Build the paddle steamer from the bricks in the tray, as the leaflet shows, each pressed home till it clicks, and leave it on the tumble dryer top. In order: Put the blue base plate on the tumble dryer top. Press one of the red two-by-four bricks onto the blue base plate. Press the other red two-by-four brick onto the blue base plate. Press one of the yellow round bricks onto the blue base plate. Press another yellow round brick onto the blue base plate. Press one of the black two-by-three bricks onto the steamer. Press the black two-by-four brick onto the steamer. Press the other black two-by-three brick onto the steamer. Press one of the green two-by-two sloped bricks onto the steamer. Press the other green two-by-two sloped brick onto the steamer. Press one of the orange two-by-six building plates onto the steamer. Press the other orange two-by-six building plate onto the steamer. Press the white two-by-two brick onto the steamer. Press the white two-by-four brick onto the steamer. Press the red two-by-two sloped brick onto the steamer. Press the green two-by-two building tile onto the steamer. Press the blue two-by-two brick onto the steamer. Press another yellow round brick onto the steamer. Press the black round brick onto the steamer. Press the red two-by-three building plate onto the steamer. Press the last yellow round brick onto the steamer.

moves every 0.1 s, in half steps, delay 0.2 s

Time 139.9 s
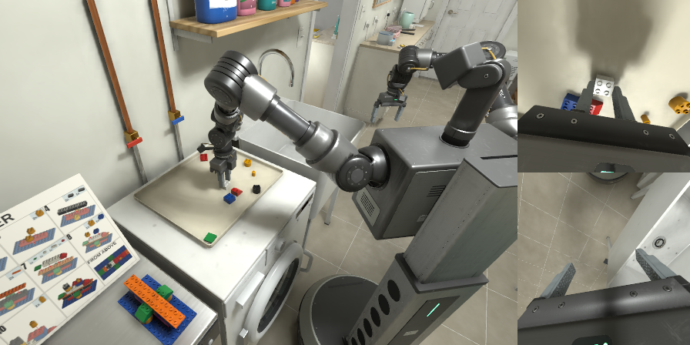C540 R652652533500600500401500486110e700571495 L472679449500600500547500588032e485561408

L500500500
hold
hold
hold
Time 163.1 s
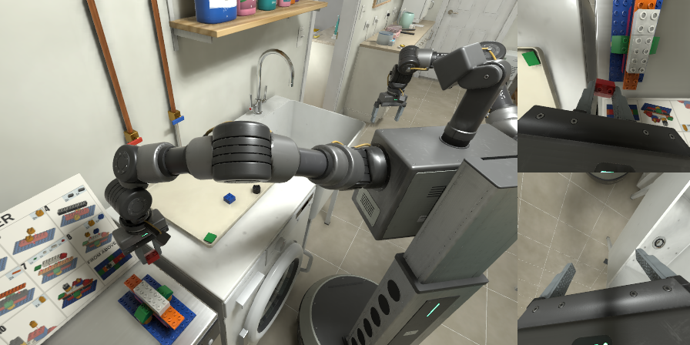C540 R652652533500600500401500486110e700571495 L433660353500600501427501432030e493570345

L483518474500488500500
L494514490
L499506496
L500500500498500501500
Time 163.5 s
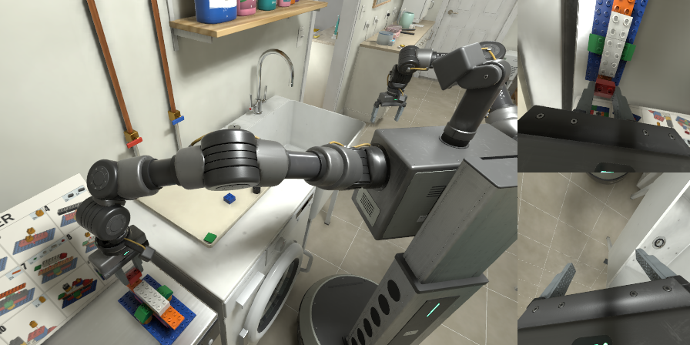C540 R652652533500600500401500486110e700571495 L426661340500600500442500419030e488576348

hold
hold
hold
hold
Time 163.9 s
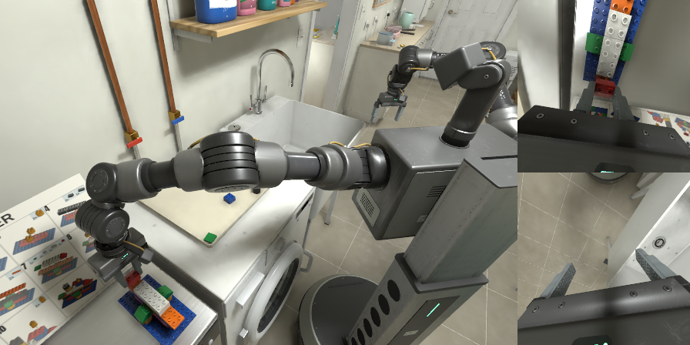C540 R652652533500600500401500486110e700571495 L425663339500600500443500418030e488577348

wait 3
L503504501
L503508503
L501514504500502500500
L501520502
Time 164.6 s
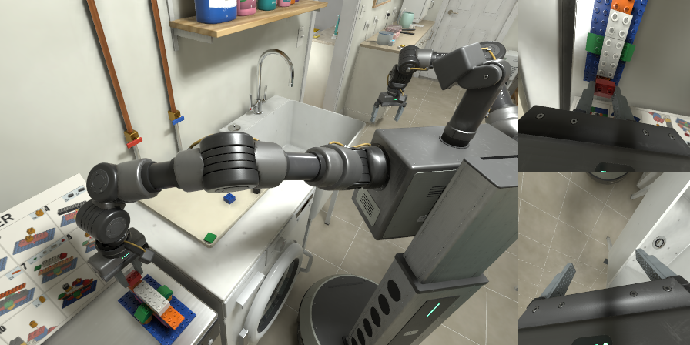C540 R652652533500600500401500486110e700571495 L425663340500600500443500418030e488577347

L502522499
L504518499
L502512499
L502510499
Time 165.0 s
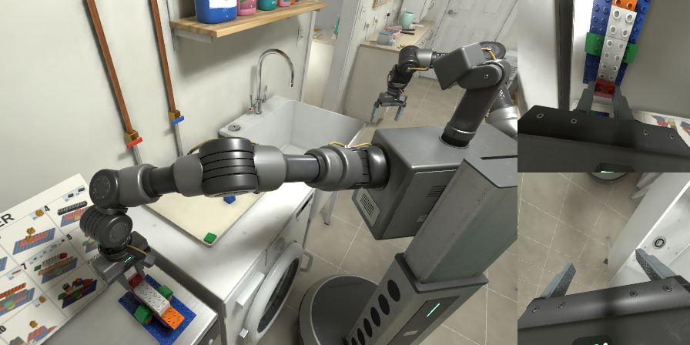C540 R652652533500600500401500486110e700571495 L425667340500600500442500419030e488579346

L502510499
L500510500
L500512500
L500514500
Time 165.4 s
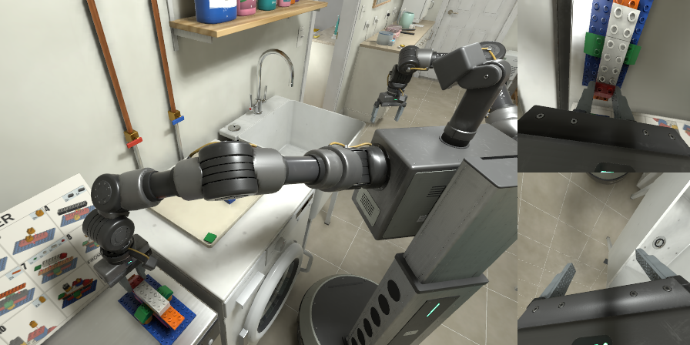C540 R652652533500600500401500486110e700571495 L426670340500600500442500419030e487580346

L500520500
L500522500
hold
L500520500
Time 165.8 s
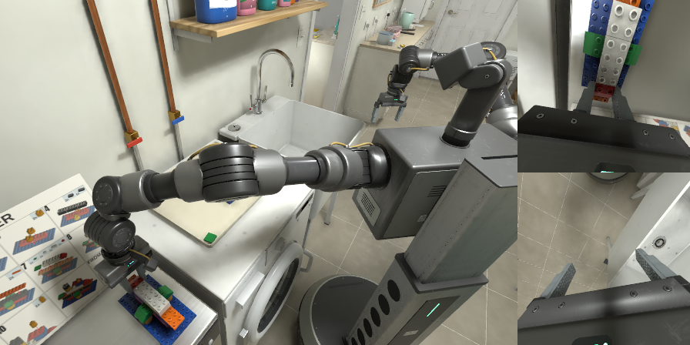C540 R652652533500600500401500486110e700571495 L426671340499600500442500419030e487581345

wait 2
L500510500
L500502500501500497510
L500502500499500498508
L500500500500500500500
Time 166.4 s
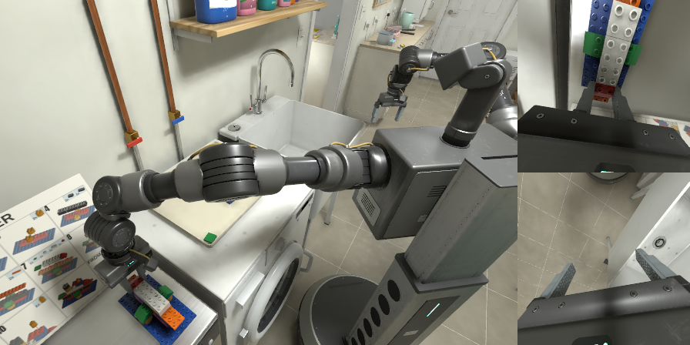C540 R652652533500600500401500486110e700571495 L426671340500600500442500419030e487582345

L503498501
L503490501
L500466500
L501440502500506500500
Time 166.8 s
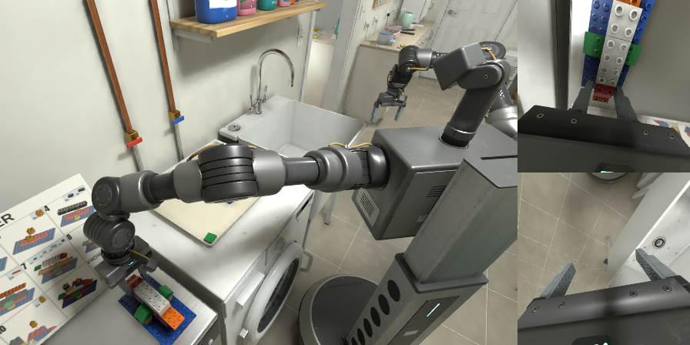C540 R652652533500600500401500486110e699571495 L426671340500600500442500418038e487581345

L516448517500532500500
L531470535500560500500
L539490545500576500500
L540498546500582500496
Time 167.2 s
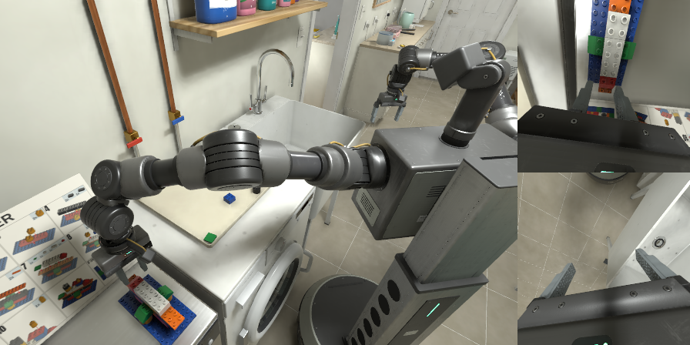C540 R652652533500600500401500486110e699571495 L428662342500600500430500428038e490575346

L540504546500584500500
L538504547500584500500
L540504546500584500500e517464515
L540506546501584497500
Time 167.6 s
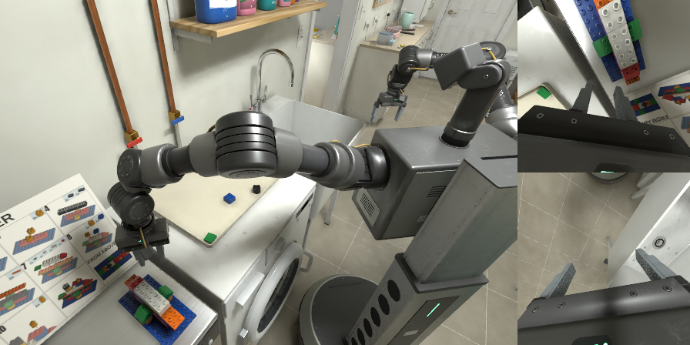C540 R652652533500600500401500486110e700571495 L436661352500600500402500480034e495566346

L540510546501582497500
L538514547502582499500
L538516547500584500500
L539516545500582500500
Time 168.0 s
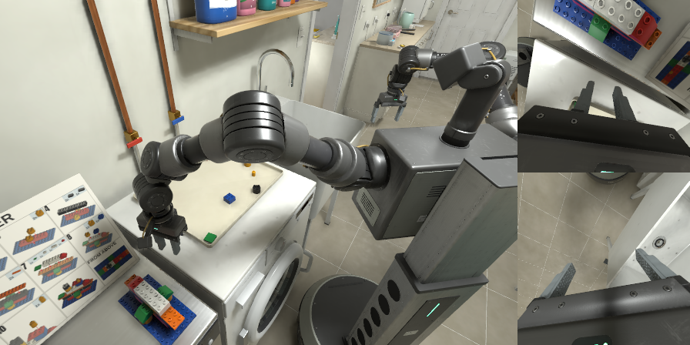C540 R652652533500600500401500486110e700571495 L443663360501600500406501533034e498560349

L540516546502582499500
L540516546502582499500
L540516546500582500500
L540516546500584500500
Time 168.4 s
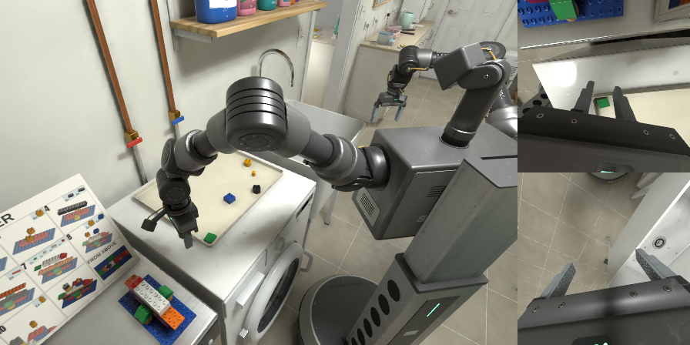C540 R652652533500600500401500486110e700571495 L453667371500600500448501585034e499556353

L538516545500580500500
L533514540502572499500
L531514535502564499500
L525514529500554500500
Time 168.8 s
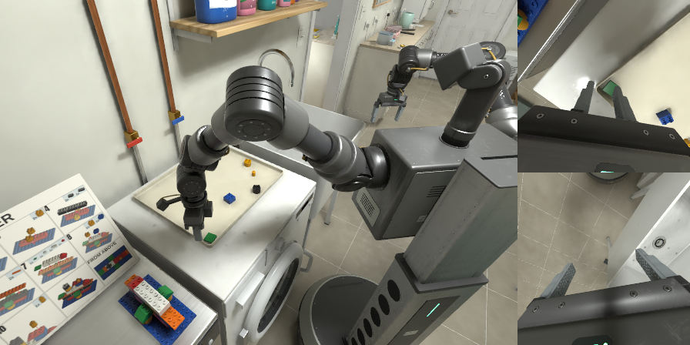C540 R652652533500600500401500486110e700571495 L461670381500600499504501600034e498553358

L516518519500536500500
L510520513502520499500
L504516505502508499500
L503508501
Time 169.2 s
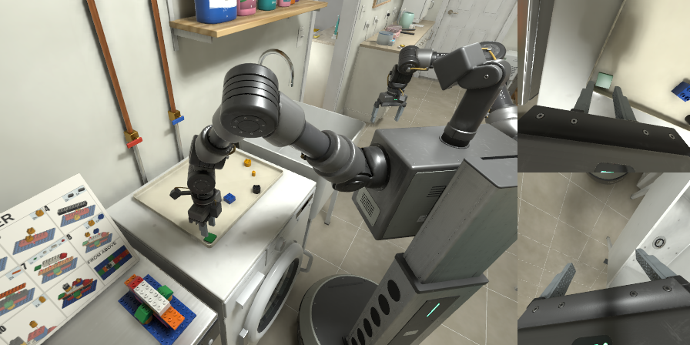C540 R652652533500600500401500486110e700571495 L466673386500600499538500593034e497553361

hold
hold
hold
hold
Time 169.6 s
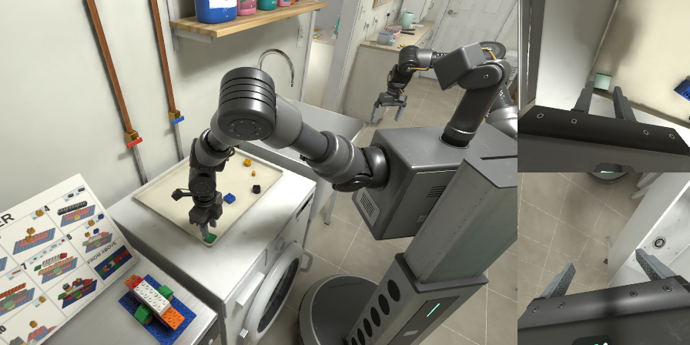C540 R652652533500600500401500486110e700571495 L466675387500600500540500592034e495555361

hold
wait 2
L501486502507500497505
L503474503517500493500
L505478502522500491500
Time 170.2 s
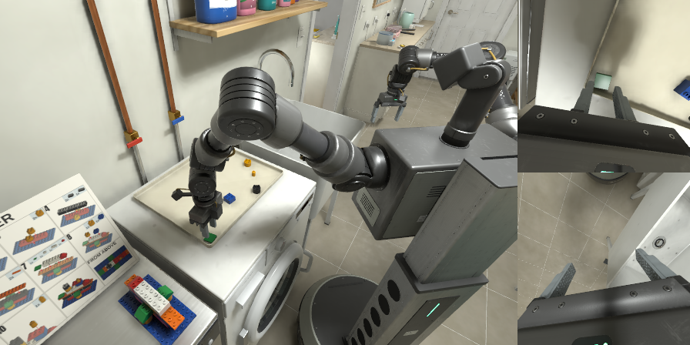C540 R652652533500600500401500486110e700571495 L466675387501600501540499592034e495555361

L506490504524502490500
L504506505519502493500
L501514504509500496500
L501514502
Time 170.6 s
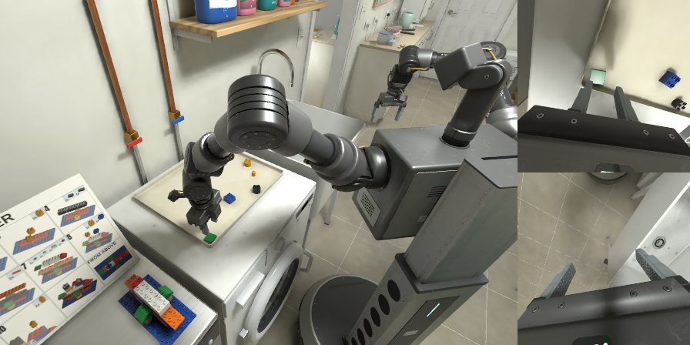C540 R652652533500600500401500486110e700571495 L467671388506599514540484591039e500555353

L500506500502500499500
hold
hold
hold
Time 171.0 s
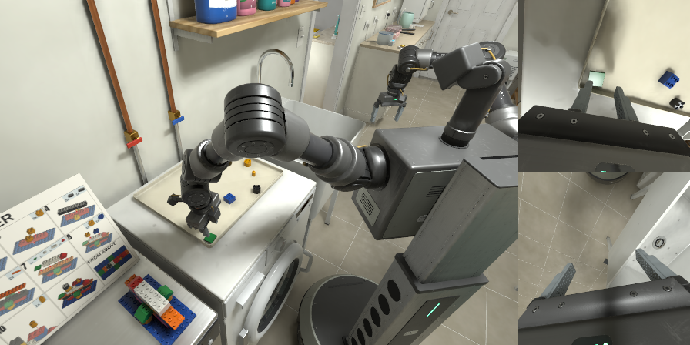C540 R652652533500600500401500486110e700571495 L467674388508598519539479590039e499558351

hold
hold
hold
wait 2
L501516502500498500500
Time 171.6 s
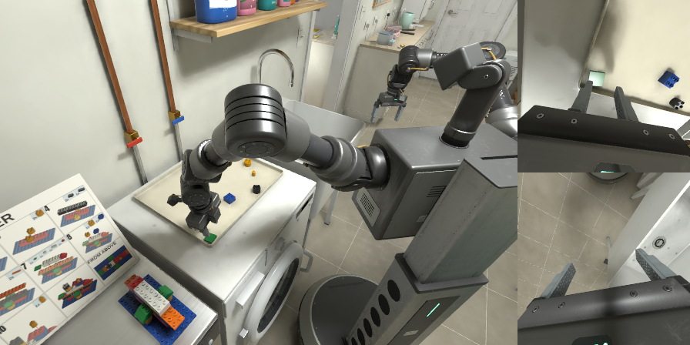C540 R652652533500600500401500486110e700571495 L467673388508598519539479590039e499558351

L501532502
L501536502
L500528500
L502518499
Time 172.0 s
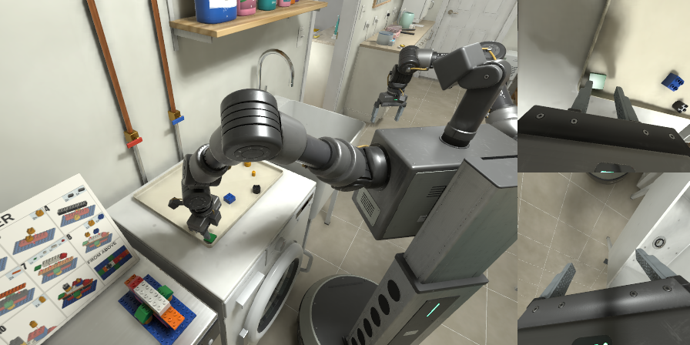C540 R652652533500600500401500486110e700571495 L467678388508598519539479590039e497560351

L503510501
L503504507
L505504513
L507504519
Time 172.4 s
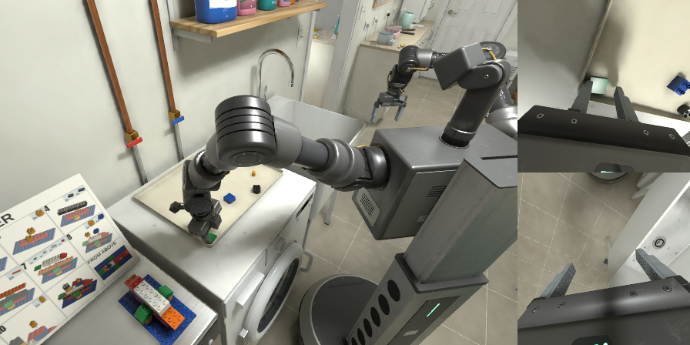C540 R652652533500600500401500486110e700571495 L467681388508598519539479590040e495563351

L508500520
L507484512
L501468502498500501500
L497466493487500505500
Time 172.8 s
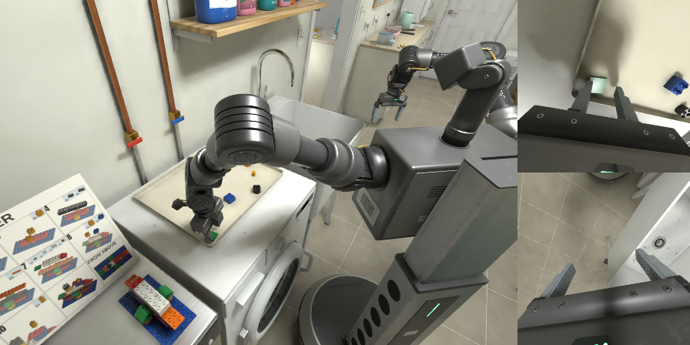C540 R652652533500600500401500486110e700571495 L468681391508598519539480590039e494562352

L494476491478500509500
L493490492474500510500
L491500493478500509500
L496504495487500505500
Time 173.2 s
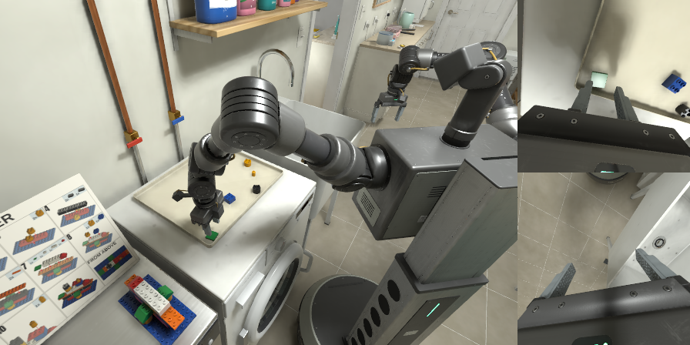C540 R652652533500600500401500486110e700571495 L468675390504599510539489591039e496557356

hold
hold
hold
hold
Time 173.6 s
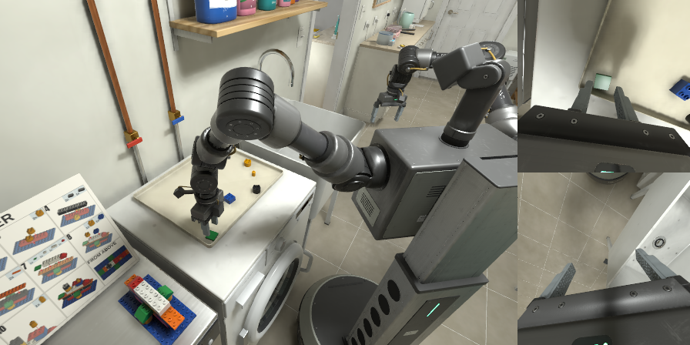C540 R652652533500600500401500486110e700571495 L467675389500600500539500592039e495555362

hold
hold
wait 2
L499520498500498500500
L499540496
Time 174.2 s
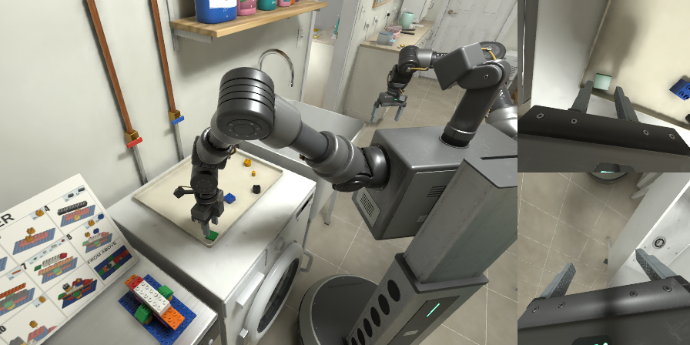C540 R652652533500600500401500486110e700571495 L467675389500600500539500592039e495555362

L499544496
L499532498
hold
hold
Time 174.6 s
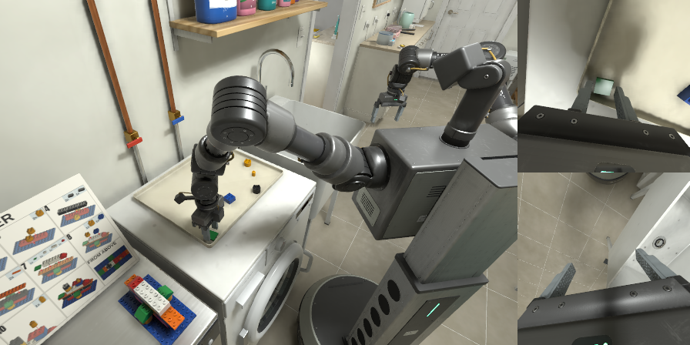C540 R652652533500600500401500486110e700571495 L467681389500600500539500592039e491560362

hold
L500500500500500500460
hold
hold
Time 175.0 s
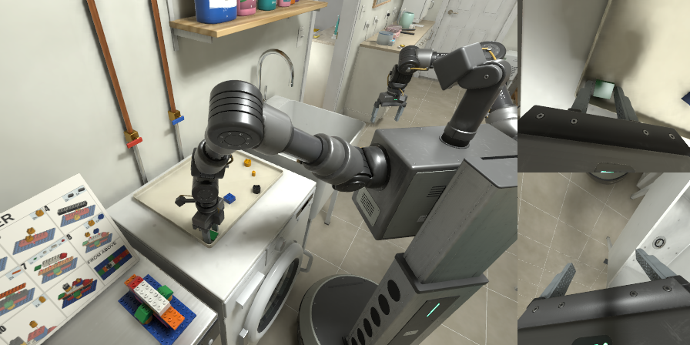C540 R652652533500600500401500486110e700571495 L467683389500600500539500592039e490561362

hold
hold
hold
hold
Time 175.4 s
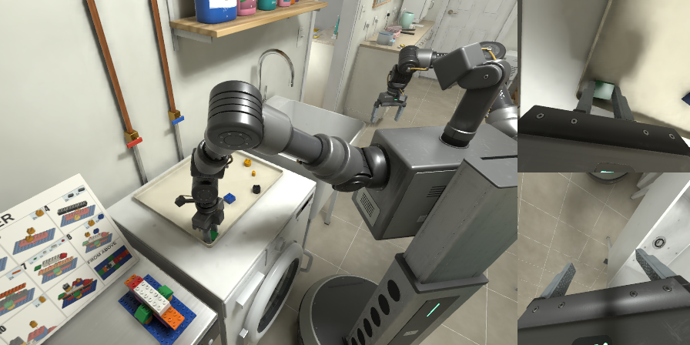C540 R652652533500600500401500486110e700571495 L467683389500600500539500592030e490561362

hold
L500466500
L497434493
L482426460498502501500
L463440424500506500500
L450454397500510500500
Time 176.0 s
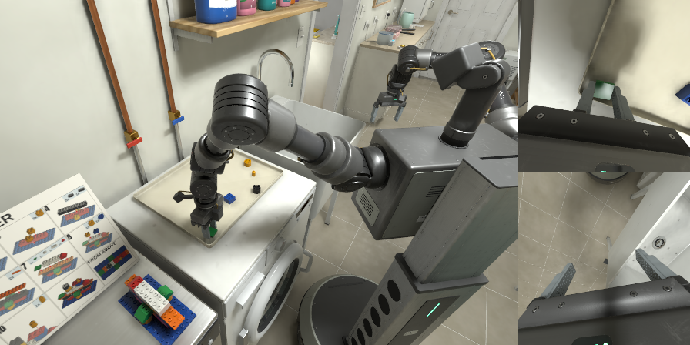C540 R651652533500600500401500486110e699571495 L466677388500600500539500592030e494556361

L449466385500512500500
L458470379500512500500
L470470376500512500500
L482478374498512501500
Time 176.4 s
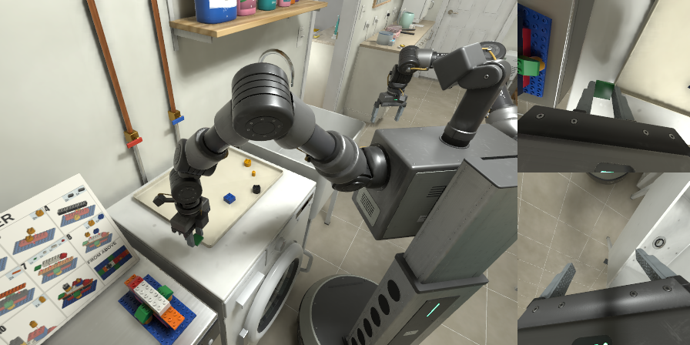C540 R652652533500600500401500486110e700571495 L458667372500600500543500590030e502551355

L491488370498512501500
L499496373498510501500
L505500384498510501500
L510508401498508501500
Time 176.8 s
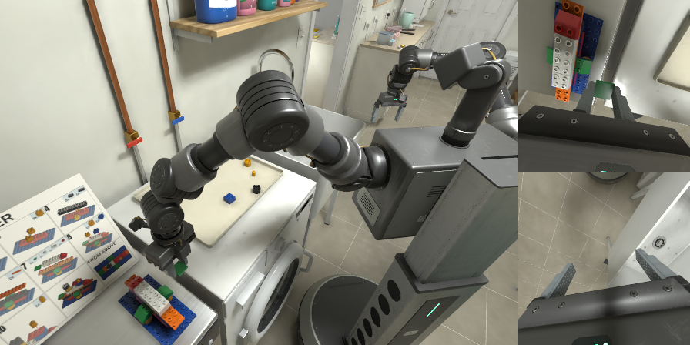C540 R652652533500600500401500486110e700571495 L452662342500600500552500585030e506552348

L513518426500506500500
L510530460
L502534484
L499524498
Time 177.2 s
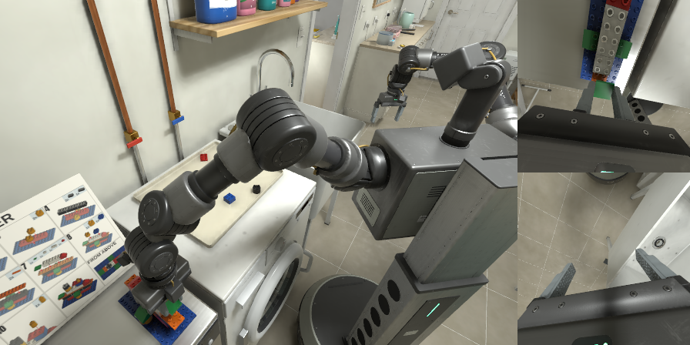C540 R652652533500600500401500486110e700571495 L454663321500600500557500582030e507557342

L499510503
L501502502
hold
hold
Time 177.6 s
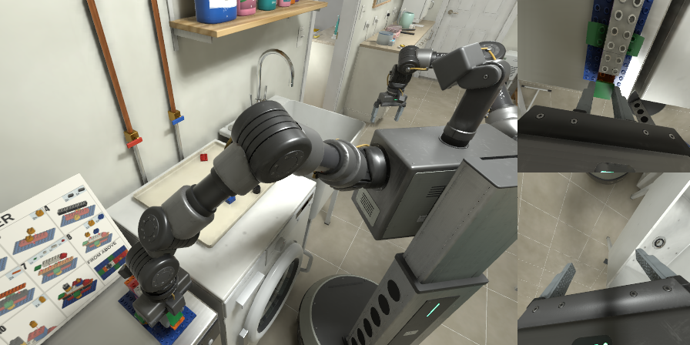C540 R652652533500600500401500486110e700571495 L454669319500600500558500582030e505560340

hold
hold
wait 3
L500502500
L501504502498502501500
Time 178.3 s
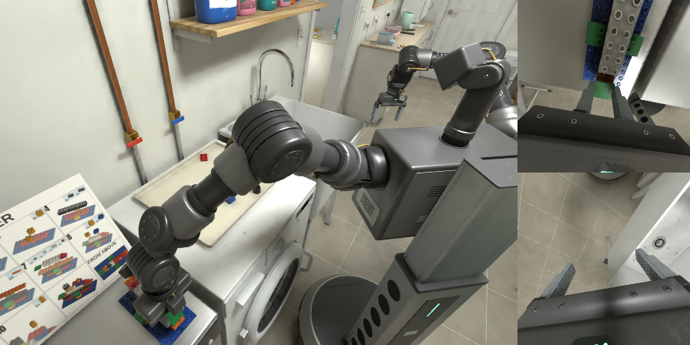C540 R652652533500600500401500486110e700571495 L454669319500600500557500582030e505560340

L503506501
L502506499
L500508500
L500510500
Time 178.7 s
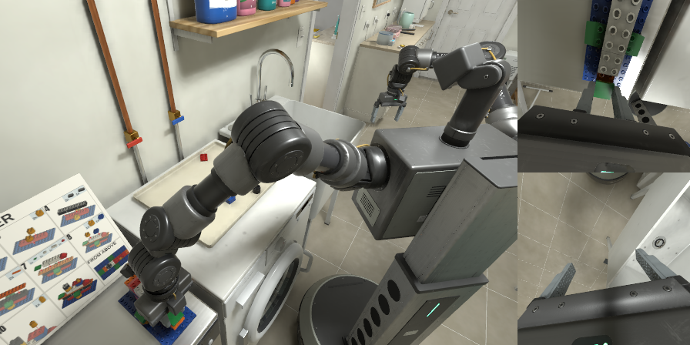C540 R652652533500600500401500486110e700571495 L454669320500600499558501581030e505560340

L500512500
L500514500
L500518500
L500520500
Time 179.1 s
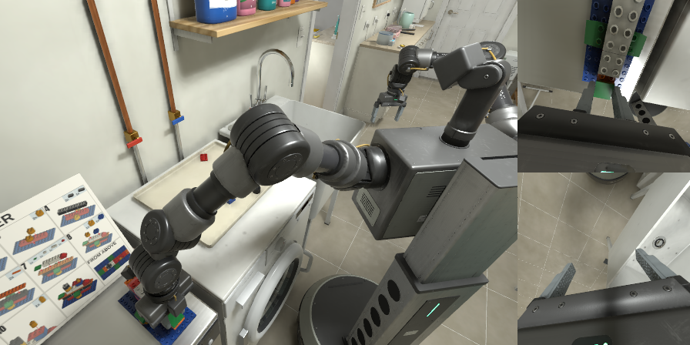C540 R652652533500600500401500486110e700571495 L454671319499600499558501581030e505561339

hold
L501516502
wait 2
L500508500
L500502500501500497510
L500500500502500499508
hold
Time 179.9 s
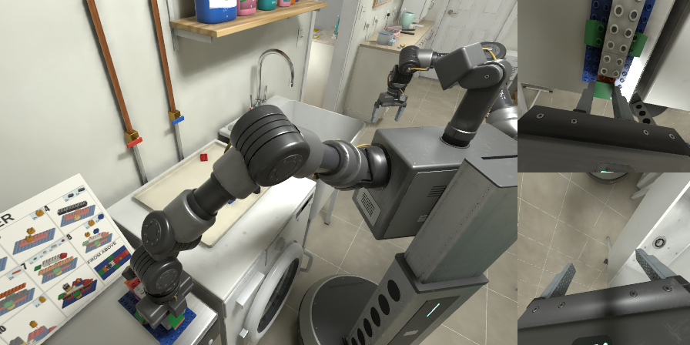C540 R652652533500600500401500486110e700571495 L454672319499600499558501581030e504562339

hold
L503494501
L501468502
L500440506499496498500
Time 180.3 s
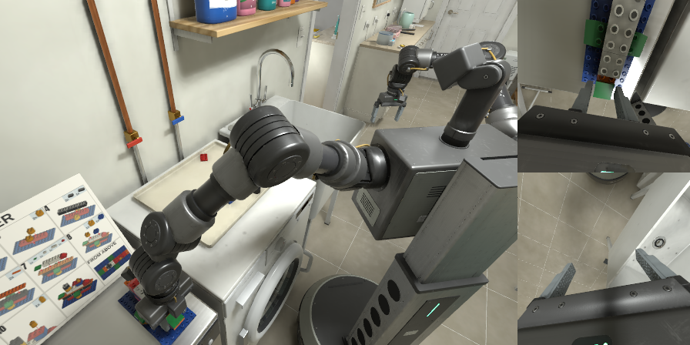C540 R652652533500600500401500486110e700571495 L454672319499600500558501581038e505562339

L500444543500484500500
L500466586500470500500
L499488615500458500500
L501504627500454500492
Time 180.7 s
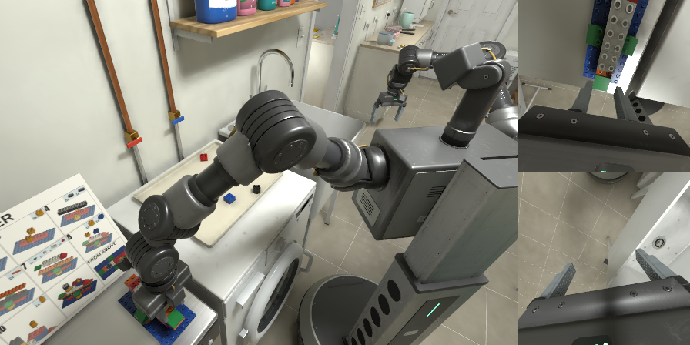C540 R652652533500600500401500486110e699571495 L454663323500600500554500584038e507556342

L506512627500452500500
L510512627502452499500
L516512625502454499500
L518514626502452499500
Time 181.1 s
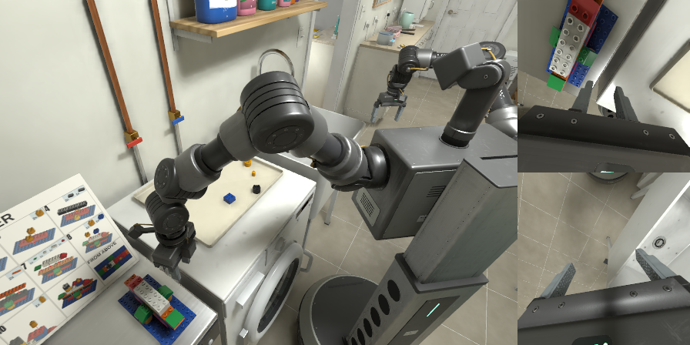C540 R652652533500600500401500486110e700571495 L455662349500600499524501597034e507552348

L522516625500452500500
L526516623500452500500
L530514622502452499500
L535514620502452499500
